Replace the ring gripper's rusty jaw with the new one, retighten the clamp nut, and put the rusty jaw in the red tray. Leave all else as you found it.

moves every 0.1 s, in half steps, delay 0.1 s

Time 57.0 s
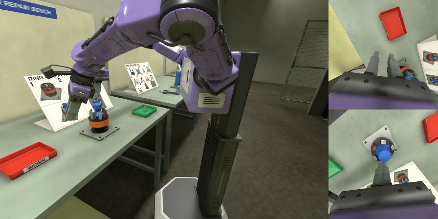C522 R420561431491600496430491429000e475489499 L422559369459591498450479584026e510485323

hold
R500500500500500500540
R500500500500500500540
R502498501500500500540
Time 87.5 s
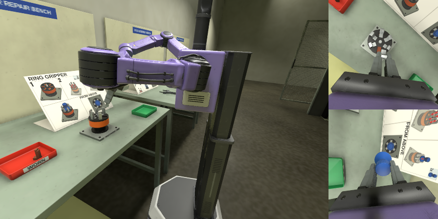C522 R419559496458591497409459511037e502486551 L431567429460591499492498600014e462513346

hold
L500498500497500501500
hold
hold
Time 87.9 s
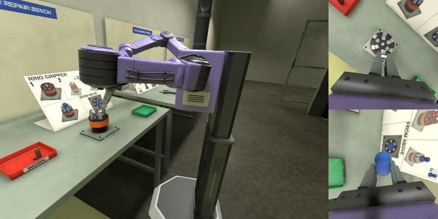C522 R419559496458591497409459511037e502486551 L431567429459591497492499600014e462513347

L502500501
L502502501
L501508498
L500518496
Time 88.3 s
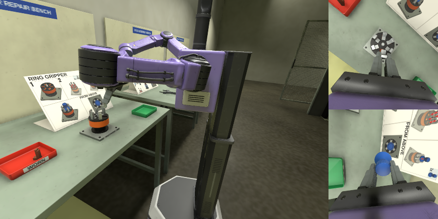C522 R419559496458591497409459511037e502486551 L431567429459591497492500600014e462513347

L498530495
L498540495
L499544497499498502500
L501540498
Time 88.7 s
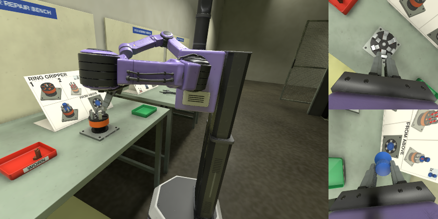C522 R419559496458591497409459511037e502486551 L430572428459591497492500600014e462515347

L500528500
L502518501
hold
hold
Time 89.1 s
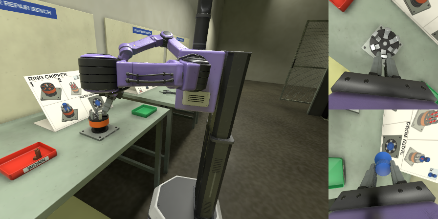C522 R419559496458591497409459511037e502486551 L430578428459591496491500600014e461518347

L500500500
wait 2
L500502500
L500504500
L500510500
L501514498
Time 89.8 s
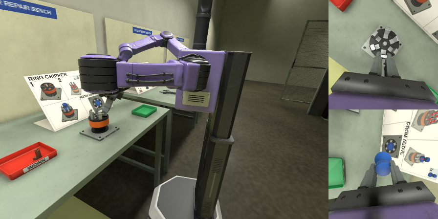C522 R419559496458591497409459511037e502486551 L430578428459591496491500600014e461518347

L501518498
L501518498
L500516500
L500510500
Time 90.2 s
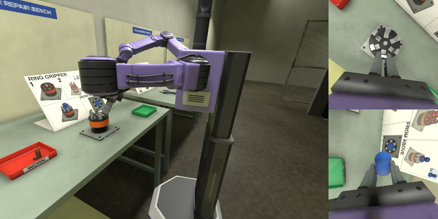C522 R419559496458591497409459511037e502486551 L430581428459591496491500600014e461520347

hold
hold
L500504500501500498514
L500504500501500498513
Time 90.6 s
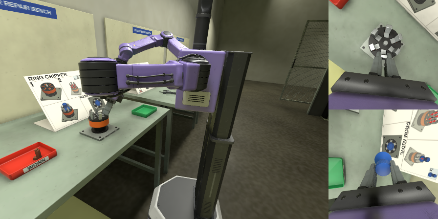C522 R419559496458591497409459511037e502486551 L430582428458591496491500600014e461520347

hold
hold
L503496499
L503490499
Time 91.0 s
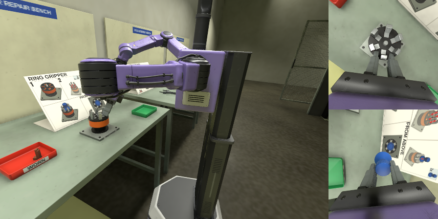C522 R419559496458591497409459511037e502486551 L430582428459591496491500600027e461520347

L500478500
L500464500
L501452498
L502446496502498501500
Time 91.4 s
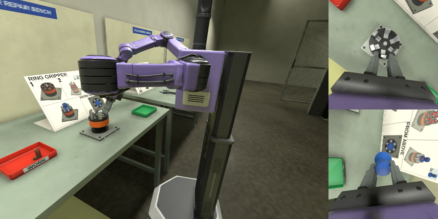C522 R419559496458591497409459511037e502486551 L430577428459591497491500600027e462517347

R501498494500498500500 L499444488506492501540
R501498480503492499500 L498450477512484499540
R500498458505484498500 L497456465517476497536
R502498432508474497500 L496460458521468497500
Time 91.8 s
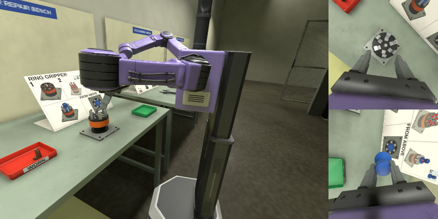C522 R419559493459591497409459507037e501486549 L430568425459591499483494598070e464515342

R501498410510466498500 L495462451524464496500
R499498395509460500500 L494464448524462496500
R499496386507456503500 L495464446523460498500
R498496384506454505500 L495462446521460497500
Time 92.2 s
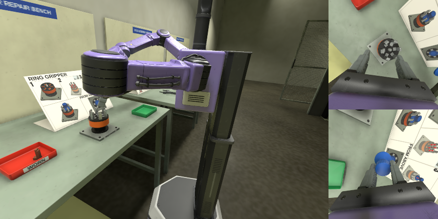C522 R419559476461592493410460484037e494485541 L429562416461592503462481591070e471515333

R500496385506454505500 L495460446519458498500
R502496385507456503500 L493460446519458498500
R502498390510456498500 L494460444517458497500
R502498394512458493500 L495462442517458497500
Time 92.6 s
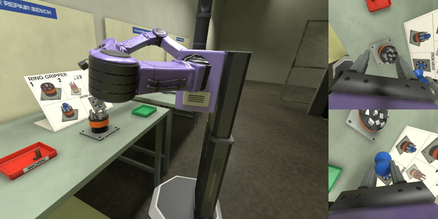C522 R419558457462592487418461459037e487485529 L428555407461592504441472576070e478515326

R503498402515460487500 L495462442514456498500
R504500409517464484500 L494460444514456498500
R507500417518466477500 L494460444514456498500
R509500427518470473500 L494460444516458499500
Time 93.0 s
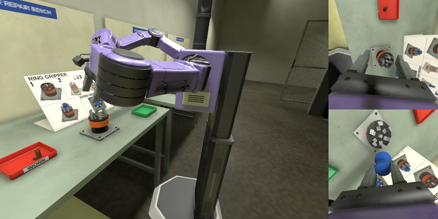C522 R419559441474596490426473438037e481487514 L427549397462592503424467555070e484514322

R510500434518472471500 L494462444516458499500
R509502440517474470500 L495462446516460499500
R507506448515476474500 L495468455513466500500
R507516459510482478500 L496476467509474500500
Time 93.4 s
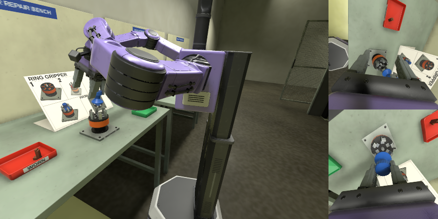C522 R420559430493600497434493425037e478492496 L426542388461592503413463533070e489514318

R506522474507488486500 L499484479505484498500
R504524487
R502518496
R500510500
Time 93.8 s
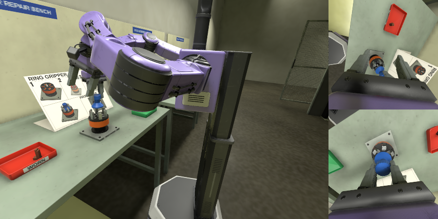C522 R421563427499600500438500422037e477496489 L425540385462592502411463525070e491514317

R499504502500500500500
L500500500
hold
hold
R500504500
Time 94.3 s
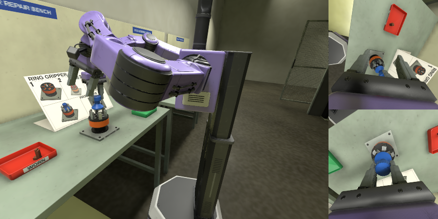C522 R421564427499600500438500422037e477497489 L425540385462592502411463525070e491514317

R500510500
R499522502501500498500
R498530504
R498534504
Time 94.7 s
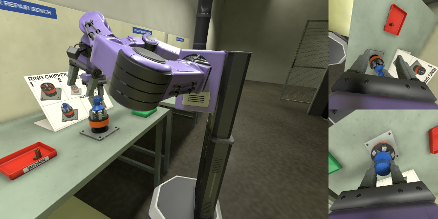C522 R421567427500600500438500422037e476499488 L425540385462592502411463526070e491514317

R499532502
R500530500
R502526501
R500518500
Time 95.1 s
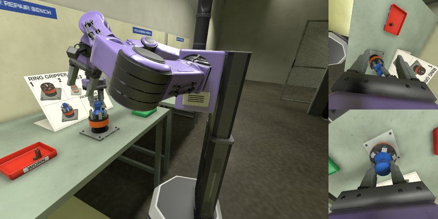C522 R420572427500600500438500422037e476501488 L425540385462592502411463526070e491514317

R500512500500508500500
R500506500500546500500
R500502500500590500500
R500502500500622500500
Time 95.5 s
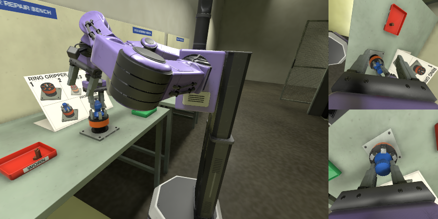C522 R421574427500600500422500438037e475502488 L426540385462592502411463526070e491514317

R500502500500636500500e504492497
R500502500500638500500
R498502499500640500500
R498502499502640501500
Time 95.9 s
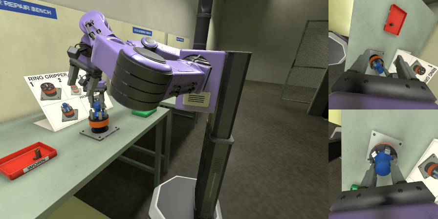C522 R421574428500600500401501513037e476501488 L426540385462592502411463526070e491514317

R498502499502640501500
R498502499502642501500
R498502499502642501500
R496502498502642501500
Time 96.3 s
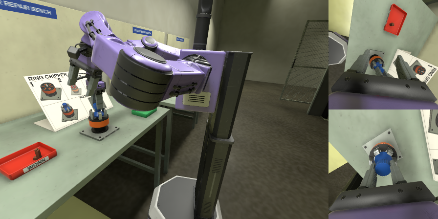C522 R421574427500600500443500582037e476501488 L426540385462592502411463526070e491514317

R496502498502640501500e505492489
R496502498502640501500
R497502501502640501500
R497502501502640501500
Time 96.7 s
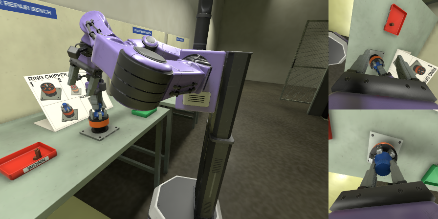C522 R421574427500600500522500598037e476499487 L426540385462592502411463526070e491514317

R497502501502640501500
R497502501502642501500
R497502501501642498500
R499502502501642498500e505492489
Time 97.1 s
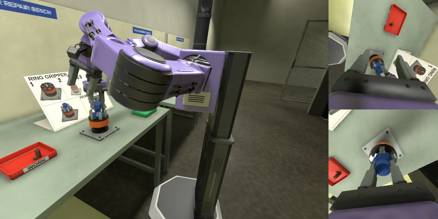C522 R421574427500600500587500549037e477499486 L426540385462592502411463526070e491514317

R499502502501640498500
R499502502501640498500
R501502503501634498500
R501502503501596498500
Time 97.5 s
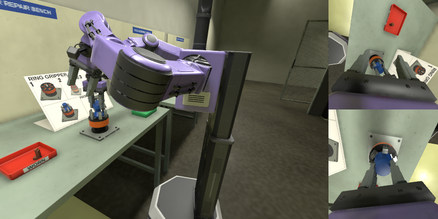C522 R421574427500600500598500480037e478497485 L426540385462592502411463526070e491514317

hold
hold
hold
hold
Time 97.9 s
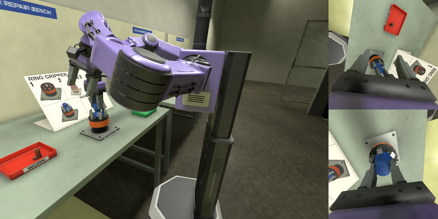C522 R421574427499600500587500450037e478497485 L425540385462592502411463526070e491514317

hold
R502504501501500498515
R502504501501500498510
R502502501
hold
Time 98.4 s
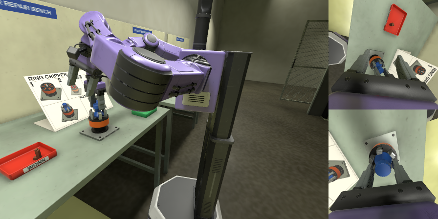C522 R421575427500600500586500450047e478497484 L425540385462592502411463526070e491514317

R502500501500474500500
R500498500500432500500
R500500500500392500500
R500498500500370500500
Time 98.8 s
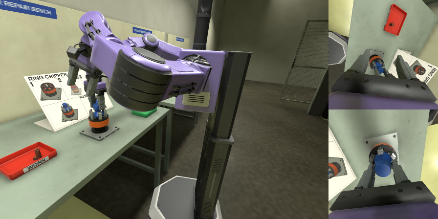C522 R421575427500600500595500470047e477498485 L425540385462592502411463526070e491514317

R499500502500362500500
R500498500500360500500
R500500500500360500500e499502502
R500500500500362500500
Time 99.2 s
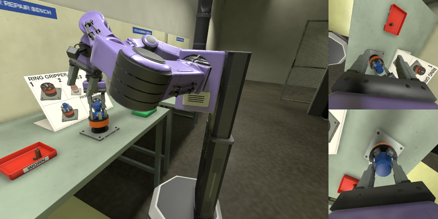C522 R421574427500600500592500539047e477499486 L425540385462592502411463526070e491514317

R500500500500362500500
R502498501500360500500
R500498500500360500500
R500498500500360500500
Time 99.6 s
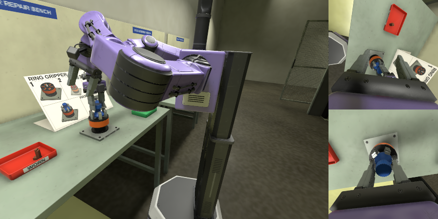C522 R421574427500600500524500597047e476500487 L425540385462592502411463526070e491514317

R500500500500360500500
R500500500498360499500
R500500500500360500500
R500500500500362500500
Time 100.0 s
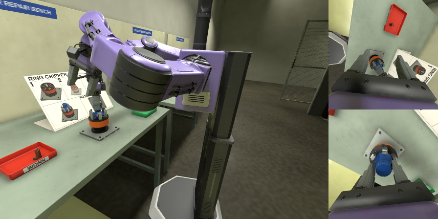C522 R421574427500600500445500584047e476501488 L425540385462592502411463526070e491514317

R500498500500362500500e500500500
R502500501500360500500
R500498500500360500500
R500500500500360500500
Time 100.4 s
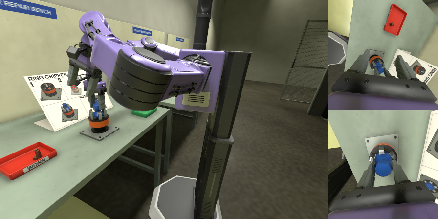C522 R421574427500600500401500517047e476501488 L425540385462592502411463526070e491514317

R500500500501360498500
R500500500501360498500
R502500501500360500500
R500498500500362500500
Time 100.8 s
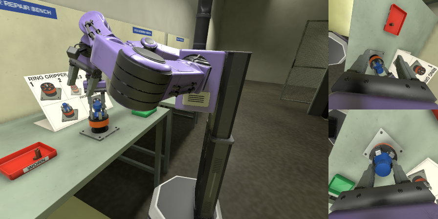C522 R421574427500600500421500439047e475502488 L425540385462592502411463526070e491514317

R499498502500362500500
R500498500500362500500
R500500500500384500500e501498498
R500500500500428500500
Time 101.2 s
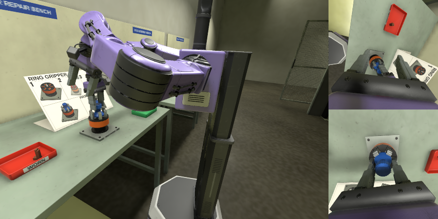C522 R421574427500600500480500402047e475503489 L425540385462592502411463526070e491514317

hold
hold
R502500501500498500460
R502500501500500500460
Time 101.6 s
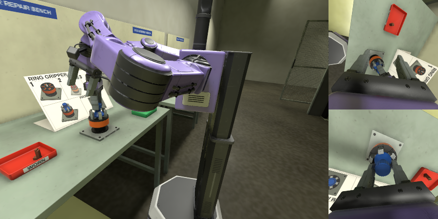C522 R421574427500600500512500401047e475502489 L425540385462592502411463526070e491514317

R500500500500500500460
R501500498501500498490
R501500498500526500490
R500500500500568500490
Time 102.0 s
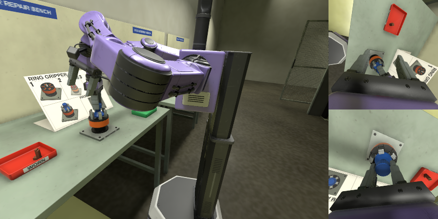C522 R421574427500600500511500401037e475502489 L425540385462592502411463526070e491514317

R500500500500608500500
R500500500500630500500
R501500498500638500500
R501500498500640500500
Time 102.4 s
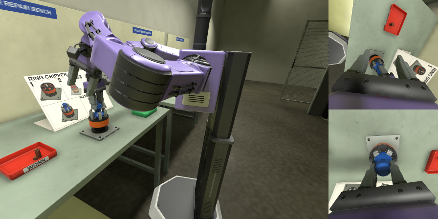C522 R421574427500600500452500412037e475502489 L425540385462592502411463526070e491514317

R501500498500640500500e503494495
R501500498500640500500
R501500498500638500500
R501500498500638500500
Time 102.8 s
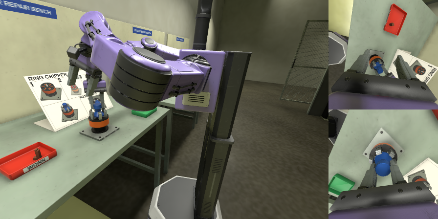C522 R421574427500600500403500475037e476502488 L425540385462592502411463526070e491514317

R501500498500640500500
R501500498500640500500
R501500498500640500500e503492495
R501500498500640500500
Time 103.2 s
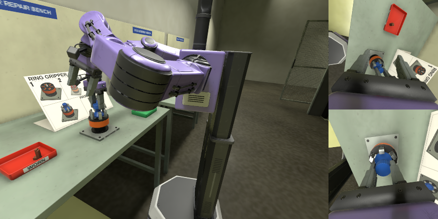C522 R421574427500600500416500554037e476501488 L425540385462592502411463526070e491514317

R501500498500640500500
R501500498500640500500
R500500500500640500500
R500500500500640500500
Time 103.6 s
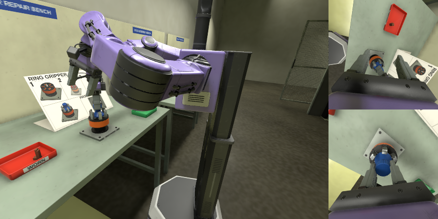C522 R421574427500600500483500598037e476500487 L425540386462592502411463526070e491514317

R500500500500640500500
R500500500500640500500e504490491
R500500500500640500500
R500500500500640500500
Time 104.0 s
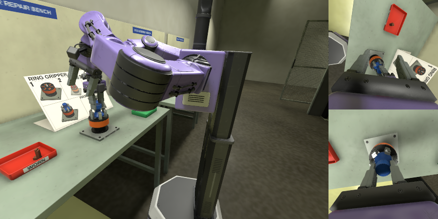C522 R421574427500600500561500580037e477499486 L425540385462592502411463526070e491514317

R500500500501640498500
R500500500501638498500
R500500500500638500500
R501500498501640498500
